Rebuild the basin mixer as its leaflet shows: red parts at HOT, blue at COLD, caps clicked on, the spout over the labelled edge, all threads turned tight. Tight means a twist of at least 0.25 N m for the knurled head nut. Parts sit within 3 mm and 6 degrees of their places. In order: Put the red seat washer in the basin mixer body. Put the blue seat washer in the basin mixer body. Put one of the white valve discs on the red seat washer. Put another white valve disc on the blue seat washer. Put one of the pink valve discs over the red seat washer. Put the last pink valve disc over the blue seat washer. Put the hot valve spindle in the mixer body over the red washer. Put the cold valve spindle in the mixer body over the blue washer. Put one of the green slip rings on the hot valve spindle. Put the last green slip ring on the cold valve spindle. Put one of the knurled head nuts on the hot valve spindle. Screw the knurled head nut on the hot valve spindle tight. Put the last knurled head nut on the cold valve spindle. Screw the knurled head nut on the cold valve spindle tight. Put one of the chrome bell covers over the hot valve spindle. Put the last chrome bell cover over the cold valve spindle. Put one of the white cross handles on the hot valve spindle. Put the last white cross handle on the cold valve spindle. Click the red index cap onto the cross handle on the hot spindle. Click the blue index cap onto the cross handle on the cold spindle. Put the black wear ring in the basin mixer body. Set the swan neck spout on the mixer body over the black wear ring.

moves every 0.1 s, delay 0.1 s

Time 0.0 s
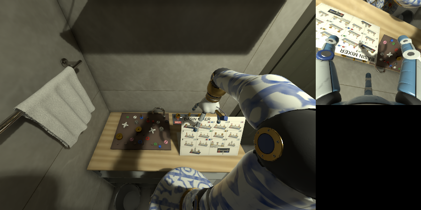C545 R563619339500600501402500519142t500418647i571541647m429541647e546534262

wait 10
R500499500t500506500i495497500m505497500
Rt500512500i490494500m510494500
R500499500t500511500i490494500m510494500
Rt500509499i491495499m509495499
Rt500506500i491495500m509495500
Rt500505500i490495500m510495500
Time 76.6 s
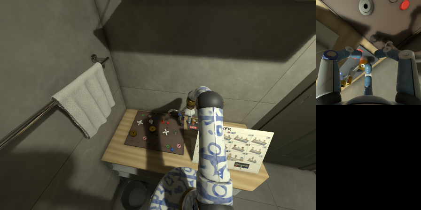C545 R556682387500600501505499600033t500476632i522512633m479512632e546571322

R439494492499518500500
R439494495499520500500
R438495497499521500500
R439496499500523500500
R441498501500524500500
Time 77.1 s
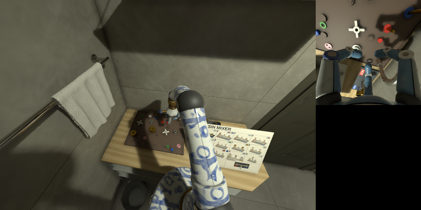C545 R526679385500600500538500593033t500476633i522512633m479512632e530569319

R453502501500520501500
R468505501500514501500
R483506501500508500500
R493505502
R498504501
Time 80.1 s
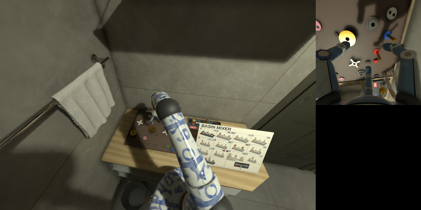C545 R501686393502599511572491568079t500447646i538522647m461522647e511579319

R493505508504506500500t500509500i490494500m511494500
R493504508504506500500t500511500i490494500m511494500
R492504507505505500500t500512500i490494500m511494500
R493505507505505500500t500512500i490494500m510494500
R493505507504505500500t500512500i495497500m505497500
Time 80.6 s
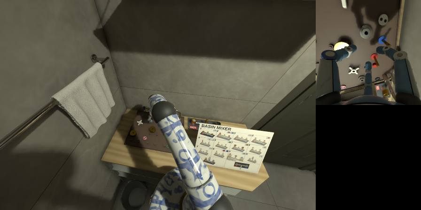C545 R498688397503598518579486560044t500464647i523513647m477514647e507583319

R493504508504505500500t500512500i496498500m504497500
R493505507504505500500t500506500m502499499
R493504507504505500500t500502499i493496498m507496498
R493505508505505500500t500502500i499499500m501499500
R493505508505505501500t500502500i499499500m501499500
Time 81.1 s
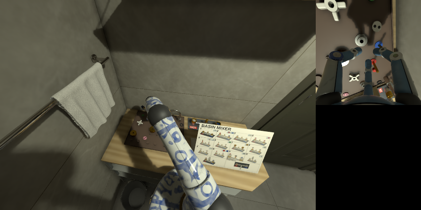C545 R494691402505597525584482551028t500474646i517510646m483510646e502587318

R492504507504505501500t500505499i496498498m504498498
R492504507504505501500t500503500i502501500m499501500
R493505507504505501500t500502499i498499499m502499499
R493505508505505501500t500500501i503502502m497502502
R493505508505504501500i502501501
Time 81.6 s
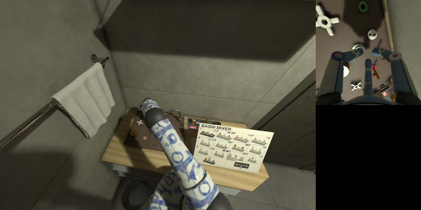C545 R490693406506595531589481541024t500478646i517510646m484510646e499592318

R492504508504504501500
R493504507504505501500m499501500
R493505507504505501500
R493505507505505501500
R494505507504505501500
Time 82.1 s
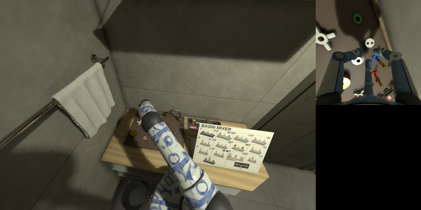C545 R486696410508592538592479532028t500478647i519511647m481511647e495597317

R495503506504504501500
R496503504
R497501503502501500500
R499501502501501500500
R500501500501501500500
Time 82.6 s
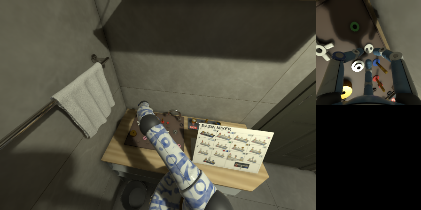C545 R484697413508591541594479527028t500478647i519511647m481511647e494600317

R500500500
hold
hold
hold
R502501508t500506500i495497500m505497500
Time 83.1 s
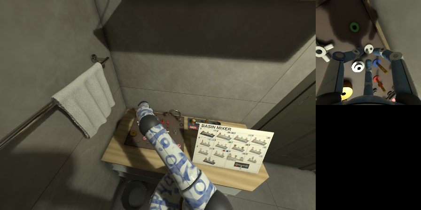C545 R484697413509590542594479527028t500478647i519511647m481511647e493601317

R504502517t500511500i491495500m509494500
R505502521t500503498i496498498m504497498
R504503520t500501500i499499500m501499500
R503504516t500502500i499499500m501499500
R503504512t500505499i496497499m505498499
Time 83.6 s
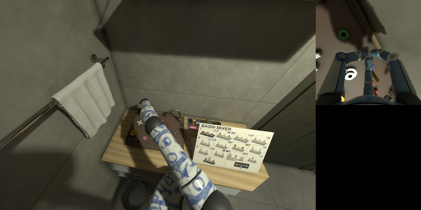C545 R486699422509591541594479527015t500485646i513507646m487507646e499612323

R502504506t500501500i499500500m501499500
R500504502t500500501i499500500m501500500
R500504500t500503499i496498498m503498498
R500503500t500501501i499500501m501500501
R500503500t500502499i499499499m502499499
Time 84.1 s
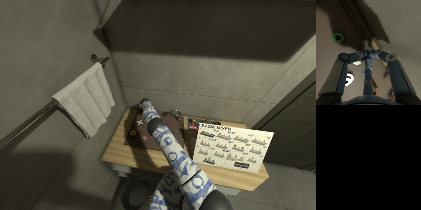C545 R486701424509591542594479527006t500489646i509505645m491505645e501615324

R500502500t500504498i496497498m505497498
R500501500t500501500i500499500m500499500
Rt500503499i497498499m503498499
Rt500503499i496498498m504498498
Rt500498501i501501502m498501502
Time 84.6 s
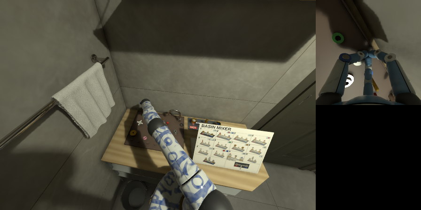C545 R486702424509590542594479527001t500491645i508504645m493504645e501616324

Ri502502502m497502502
R500500500t500498501
R500501500
R501502500
R501502500
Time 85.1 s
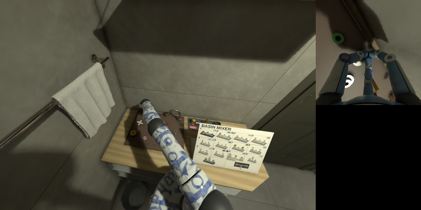C545 R486702424509590542594479527006t500489646i509505646m490505647e501616324

R500502500
hold
R500501500
R500501500
R500500500
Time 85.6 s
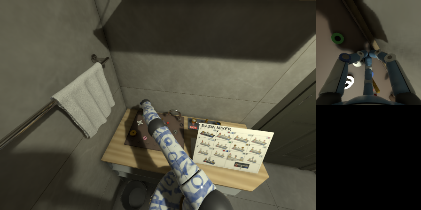C545 R486703424509590542594479527006t500489646i509505647m490506647e501617324

hold
hold
Rt500499501
hold
hold
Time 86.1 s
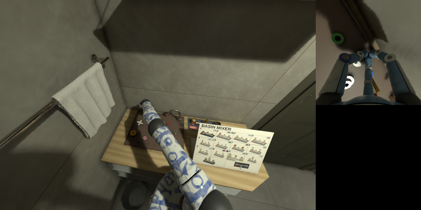C545 R486703424509590542594479527006t500489647i509505647m490506647e501617324

hold
R500500497
R498500494
R496500490499500500500
R494500487
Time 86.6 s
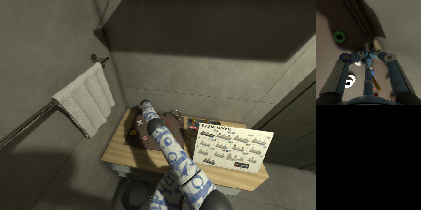C545 R485703421509591541594479527006t500490647i509505647m491506647e499614323

R492500484
R490500480t500498500
R489500478
R488500477
R489500477
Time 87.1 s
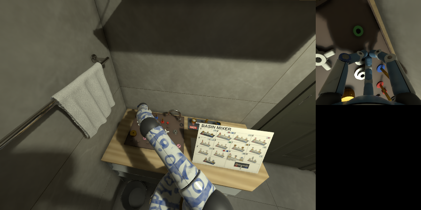C545 R481703413508591541594479527006t500489646i509505647m491506647e493607318

R491500477t500499501m499499500
R494500477
R497500479
R499500483
R500500488
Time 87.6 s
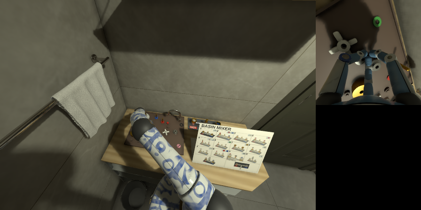C545 R477702400508591542594479527006t500489647i509505647m490505646e486598310

R500498495
R501495501
Rt500501500
hold
R500499500
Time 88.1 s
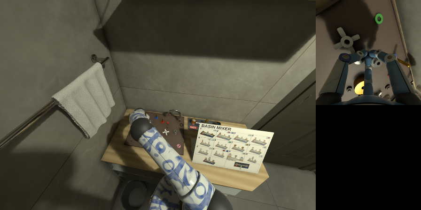C545 R477701399508591541594479527006t500489647i509505647m490505647e486596309

hold
hold
hold
R499495498498497499500
R499490496493493499500
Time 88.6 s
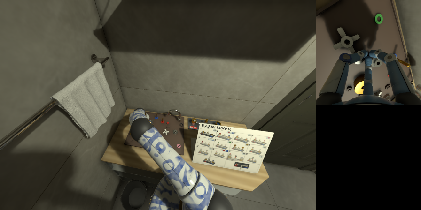C545 R477700399508591540594479528006t500489647i509505647m490505647e487595309

R499487494485485498500
R498487493478477498500
R498486494477475499500
R499488495478478501500
R500492496484484502500
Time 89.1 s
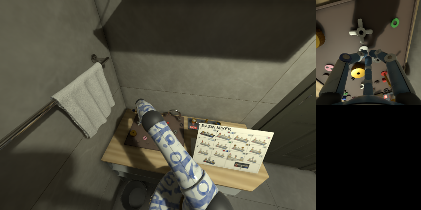C545 R476695395503599513579490561006t500489647i509506647m490505647e497594317

R501496497490490502500
hold
R500500499498499501500
hold
hold
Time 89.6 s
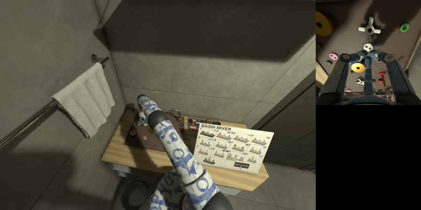C545 R476694394500600500570500571006t500489647i509506647m490505647e502600323

hold
Rt500496501i503502501m497502501
Rt500482505i518510506m483511506
Rt500455507i538522507m466520506
Rt500448502i550528501m451528501
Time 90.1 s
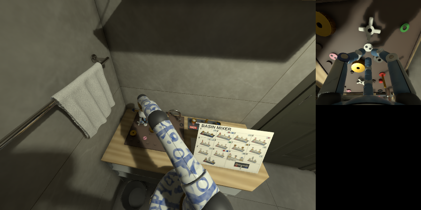C545 R476694394499600500570500571029t500477651i519511651m481511650e503600323

Rt500457496i543524495m456526495
Rt500474494i527515493
Rt500484495i514508495m486509495
Rt500491497
Rm497501499
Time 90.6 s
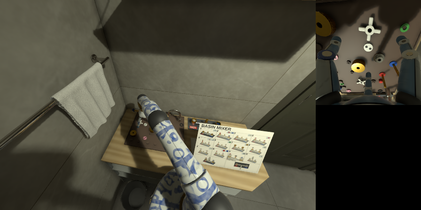C545 R476694394499600500570500571142t500421648i570540648m431540647e503600323

Rt500497499
hold
Rt500509500i495498500m505497500
Rt500513500i490495500m510495500
Rt500512500m510495500
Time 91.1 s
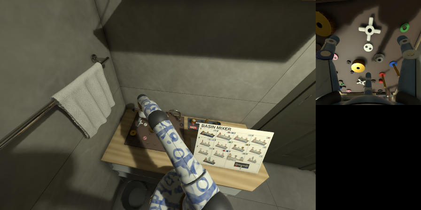C545 R476694394499600500570500571134t500426647i565538647m435538647e503600323

Rt500508499i492495499m509495499
Rt500506499i491495499m509495499
Rt500505500i491495500m509494500
Rt500505500i490494500m510494500
Rt500507500i490494500m511494500
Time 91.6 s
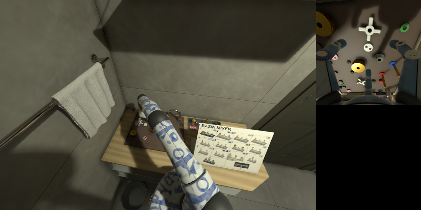C545 R476694394499600500570500571105t500437646i552530647m449529647e503600323

Rt500508500i490494500m510494500
Rt500508500i490494500m510494498
Rt500508500i490494496m510494494
Rt500508500i490494491m510494490
Rt500508500i490494487m511494488
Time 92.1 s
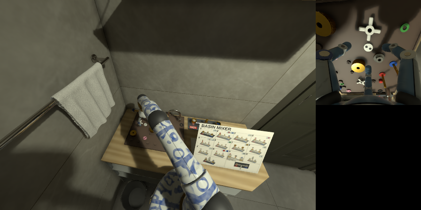C545 R476694394499600500570500571074t500448646i537521645m465521643e503600323

Rt500511496i490494490m509495492
Rt500512491i496498494m504498496
Rt500511489i496498498m503498499
Rt500512490
Rt500506499i497498499m503498499
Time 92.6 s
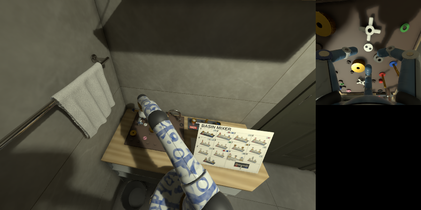C545 R476694394499600500570500571047t500466636i526515633m475515633e503600323

Rt500496503i499499500m501499500
Rt500498499
Rt500502496
Rt500505496
Rt500500499i499500500m501500500
